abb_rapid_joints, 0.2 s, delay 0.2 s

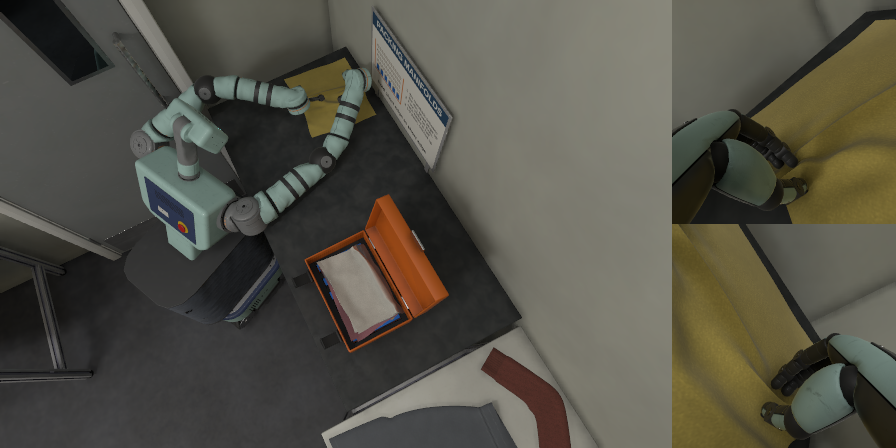R joints 108 42 -32 41 107 -93 -19, 799 -181 12, 18 -3 -98, 50 87 6, 16, tips 13 28 103, 17 55 105, 4 58 105. L joints 151 11 -114 57 -113 111 -87, 647 -75 13, 18 -6 -98, -50 -86 -4, 17, tips 13 -28 104, 17 -52 104, 3 -63 105. Torso joints 43. Base. Camera 18 -809 1319, 22 25 -94, 60 -80 -7
T_ROB_R: MoveAbsJ [107.7,41.9,-32.4,40.6,106.6,-92.8,-19.0], vmax, fine, tool0;
T_ROB_R: g_MoveTo 15.9;
T_ROB_R: Set_thumb [12.9,27.8,102.9];
T_ROB_R: Set_index [17.4,54.5,104.7];
T_ROB_R: Set_middle [3.5,58.2,105.4];
T_ROB_L: MoveAbsJ [150.9,11.1,-113.8,56.6,-112.7,110.7,-86.6], vmax, fine, tool0;
T_ROB_L: g_MoveTo 16.6;
T_ROB_L: Set_thumb [13.1,-28.1,104.3];
T_ROB_L: Set_index [17.3,-51.9,104.3];
T_ROB_L: Set_middle [3.4,-62.7,104.7];
Set_torso [42.8];
Set_base [0.0,0.0,0.0];

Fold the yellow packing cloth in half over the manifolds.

T_ROB_R: MoveAbsJ [107.7,41.8,-32.4,40.1,106.5,-92.7,-19.4], vmax, fine, tool0;
T_ROB_R: g_MoveTo 37.9;
T_ROB_R: Set_thumb [13.2,9.4,105.4];
T_ROB_R: Set_index [17.4,60.7,105.6];
T_ROB_R: Set_middle [3.6,59.2,105.2];
T_ROB_L: MoveAbsJ [150.6,10.9,-113.7,56.3,-112.6,110.6,-86.6], vmax, fine, tool0;
T_ROB_L: g_MoveTo 18.8;
T_ROB_L: Set_thumb [12.9,-26.9,104.6];
T_ROB_L: Set_index [17.3,-54.0,104.7];
T_ROB_L: Set_middle [3.0,-61.5,105.0];
